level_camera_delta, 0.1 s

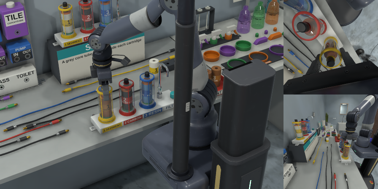R -155 999 1430, 0 100 0, 20 0 -98, 57. Base. Camera 1949, -1 58 82, 100 2 0

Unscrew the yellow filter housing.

R499500500500442500491 B500500500
